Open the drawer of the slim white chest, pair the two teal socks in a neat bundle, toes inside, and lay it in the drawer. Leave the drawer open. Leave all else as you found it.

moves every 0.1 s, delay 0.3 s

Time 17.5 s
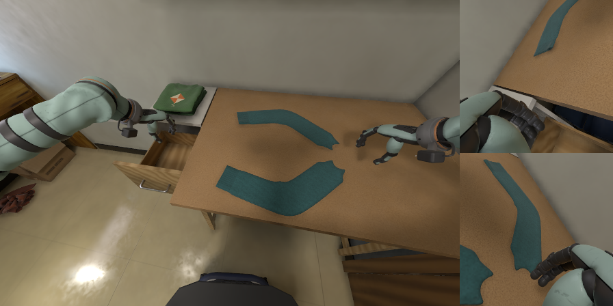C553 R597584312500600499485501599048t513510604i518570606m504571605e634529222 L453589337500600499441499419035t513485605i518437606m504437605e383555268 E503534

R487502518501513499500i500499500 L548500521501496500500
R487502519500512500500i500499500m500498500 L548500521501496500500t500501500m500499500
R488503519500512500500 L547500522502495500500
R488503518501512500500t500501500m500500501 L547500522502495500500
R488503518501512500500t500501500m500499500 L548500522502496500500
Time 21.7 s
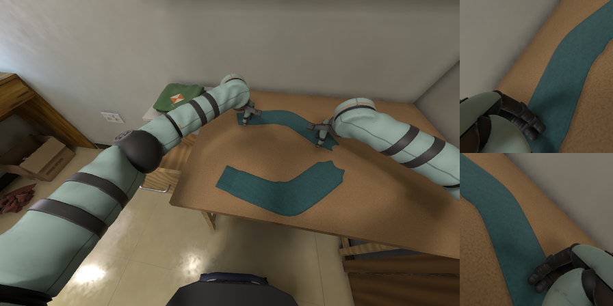C553 R582603339500600500543500590029t513519604i517560606m504560605e619563259 L520603368501600500457501410026t513479605i518440606m504440605e455561296 E503534

Rt500504500i500494500m500495500 Lt500497500m500505500
Rt500504500i500493500m500495500 Lt500495500i500505500m500505500
Rt500504500i500493500m500495500 Lt500495500i500505500m500505500
Rt500504500i500493499m500495500 Lt500495500i500505500m500505500
Rt500504500i500492499m500495500 Lt500495500i500506500m500505500
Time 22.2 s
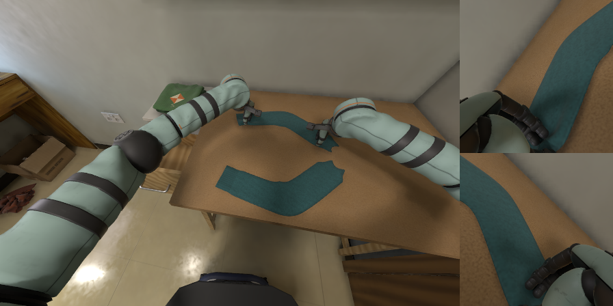C553 R582603339500600500543500590017t513523604i517553606m504553605e619563259 L520603368501600500457500410013t513474605i518449605m504448605e455561296 E503534

Rt500504500i500493499m500495500 Lt500495500i500507500m500505500
Rt500504500i500494499m500495500 Lt500495500i500507499m500505500
Rt500505500i500494499m500495500 Lt499493500i500508498m500506500
Rt500505500i500495499m500495500 Lm500506499
Rt500505500i500496499m500495500 Lt500490497i499507498m500503499
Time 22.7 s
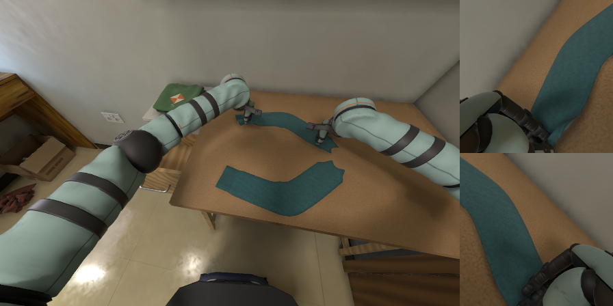C553 R582603339500600500543500590004t513529605i518544606m504546605e619563259 L520602368501600500457500410002t513468605i518454607m504454606e455561296 E503534

Rt500506500m500495500 Lt501481494i498512495m500507497
Rt500507500 Lt502475491i497516493m500509496
Rt500508499
Rt501508498i499496499m500498499 Lt502474491
Rt501515495i499491496m500496497 Lm501508496
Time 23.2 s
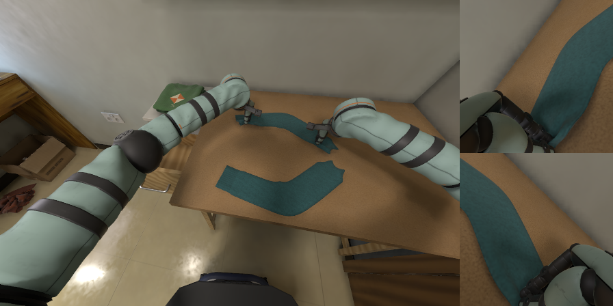C553 R582603339500600500543500590000t513532606i518541605m504540606e619563259 L520602368501600500457500410000t513469606i518458605m503456606e455561296 E503534

Rt502520492i498487494m500494496
Rt502521492i498487494
R500498499 L498499498
R499489496500499499500 L498491493
R499478492 L498479486500499500500
R498465486500498500500 L496466479500497500500
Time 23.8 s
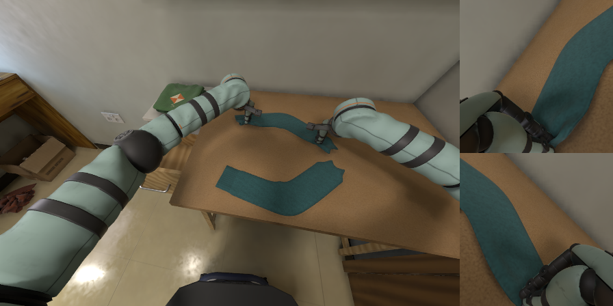C553 R582603339500600500543500590000t511538605i518539605m502537605e619563259 L520602368501600500457500410000t513468606i520457606m503457606e455561296 E503534

R498457482500497500500 L496458473500497500500e483483503
R497455480500497500500 L496455470499497500500
R497456480499496500500t502498500i500502500m501504500 L496455469498497500500
R498462477497495501500 L495461465497496501500
R498468474496495501500i500501500 L495467460496494501500
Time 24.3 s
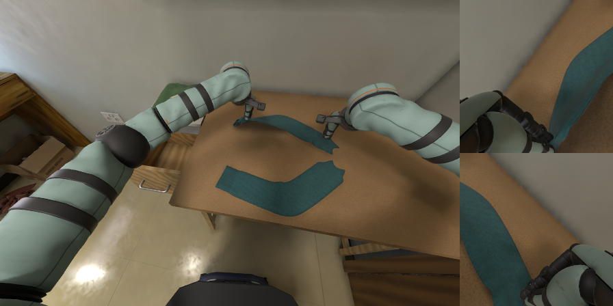C553 R581590333500600500540500592000t510539604i517540605m502538605e622555257 L519590360501600501460501409000t513468606i520457606m503457606e447557297 E503534

R497475471494494501500t502505498i500496499m501500500 L495475455494493501500
R496482468493493501500t501503499i500496499 L494482452492493502500
R496489467492492501500t501503499 L494488450491493502500
R497493467491492501500t501501499i500498499m500501500 L494493449490492502500
R497495466490492501500t501501500 L494495449490492502500
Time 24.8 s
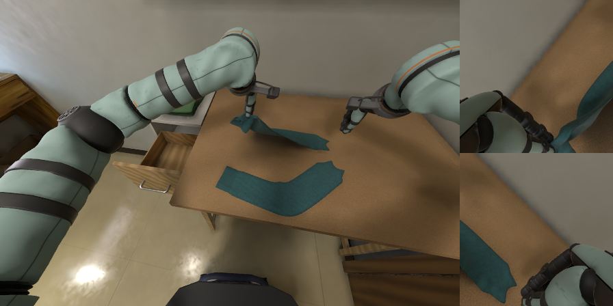C553 R580572320499600495532505595000t512537604i518543606m503541605e627543250 L517572340500600496469496405000t513468606i520457606m503457606e440547298 E503534

R497496466490492501500t501501499 L494495448490492501500
R497496466490492502500 L493495448490492501500
R496495466490492502500t500502499i500501500 L493495449490492502500
R496495466491491501500i500501500 L494495449490492502500e504476495
R497496467491491501500t501504498m500499500 L494495449490492502500e504478495
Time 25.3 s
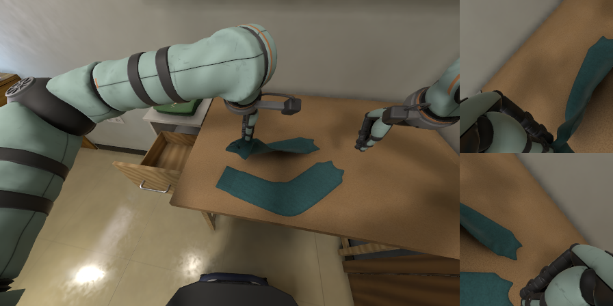C553 R578568302499598480517520596000t512536605i518541605m504541605e631534240 L513569312500598480483480403000t513468606i520458606m503457606e435534297 E503534

R497496467490492502500 L494495449490492502500e506478494
R497496468491493502500 L494495451491492502500e505479494
R497496474493494501500t501504499i501501500 L495496460492494501500
R497497481495496501500 L496497471494496501500
R498498490497498501500 L497498484496497501500e502490496
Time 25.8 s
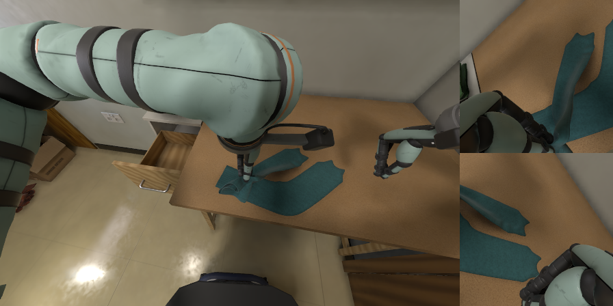C553 R577566283501593464501536593000t511535604i518540605m503541605e632527228 L510566284501593464498464407000t513468606i520458606m503457606e436519294 E503534

R499498496498499500500t500503499
Ri500502500 L499498498
Rt500502499
hold
hold
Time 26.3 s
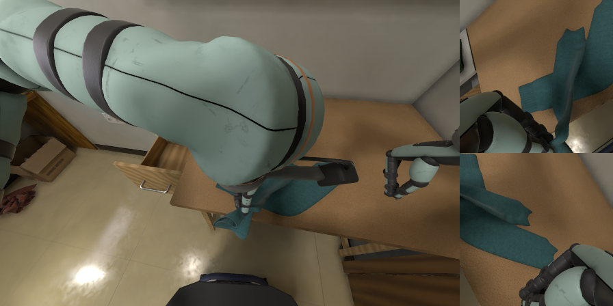C553 R576566275502590457495543590000t511535604i519540605m503541605e632523224 L508566271503590457506457410000t512468606i520458606m503457606e438513292 E503534

Rt500503498
hold
hold
R497502504501496501500i501502500
R494505508503491502500t500502500i501503501m500501500
R491507511504487503500t500496500i501508501m500505500
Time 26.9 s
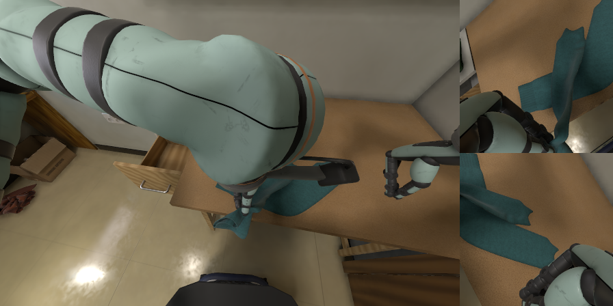C553 R576566275502590456495544590000t511535603i518540605m503541605e632523224 L508566271502590456506456410000t512468606i520458606m503457606e438512292 E503534

R489508514504485504500t500495500i501509501
R489508515505484504500t500491501i501511501m500508501
R489509514505483504500t500496501i500509501m500503501
R488509514505483504500t501494500i500508499m500506500
R488509514505483505500t501498500i499503499m500503500
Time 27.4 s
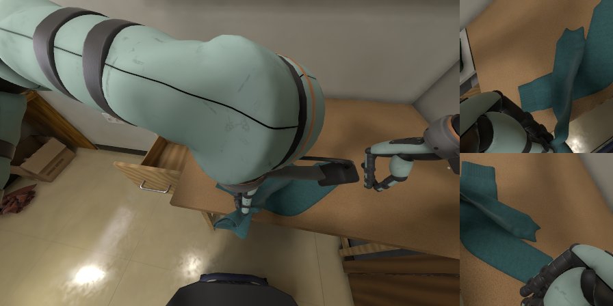C553 R572570282506592462473538589000t511532603i519544606m503545605e632528229 L508566271502590456506456410000t512468606i520458606m503457606e438512292 E503534

R489509514505483505500t501496500i499504499m500505500
R490508514505483504500
R490508514506483504500t500496500i500504500m500504500
R490509514505483504500m500504500
R489508514505484504500t501497501i499502500m500504500
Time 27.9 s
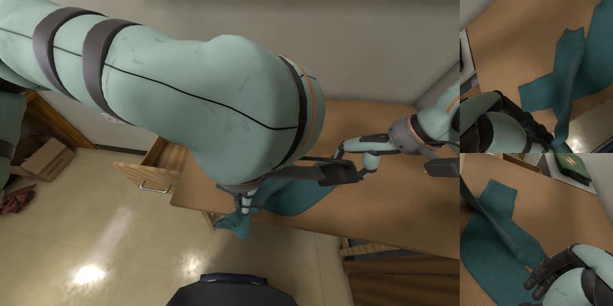C553 R567576291509596474443527577015t512525604i518553606m503552605e632538237 L508566271502590456506456410000t512468606i520458606m503457606e438512292 E503534

R489508514505484504500i499502500m500503500
R490509513505483504500t501497501i499503500m500503500
R490509514505483504500t500498500i500502500e491529515
R489509514505483505500t500497500i500503500m500503500
R489509514505483505500t500499500i500501500m500501500
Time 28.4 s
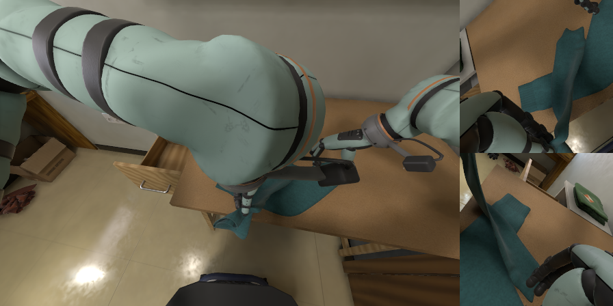C553 R561582299508599486419515556024t512521605i518557606m503557605e630550245 L508566271502590456506456410000t512468606i520458606m503457606e438512292 E503534

R490509515505484504500t500497500i500503500m500504500
R490509514505485503500t500499500i500501500m500502500
R491506511504488503500t500496500i500503500m500504500
R494504507503491502500t500497500m500502500
R496502503
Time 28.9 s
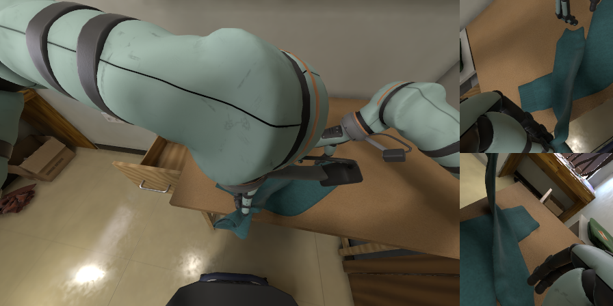C553 R556588308502600496404503528030t512518605i518561606m503561605e624563252 L508566270502590456506456410000t512468606i520458606m503457606e438512291 E503534

R498500500501499500500
hold
hold
R499507499t500499500i500501500m500501500
R499517500i500502500m500502500
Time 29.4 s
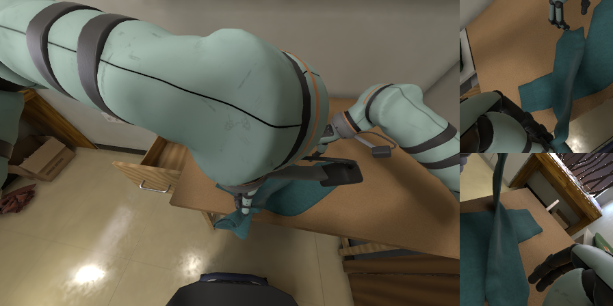C553 R554590311500600500401500517036t512515605i518563606m503564605e620568256 L508566270502590456506456410000t512468606i520458606m503457606e438512291 E503534

R499523500t500498500
R498524499
R498519499
R498512499
R499505499
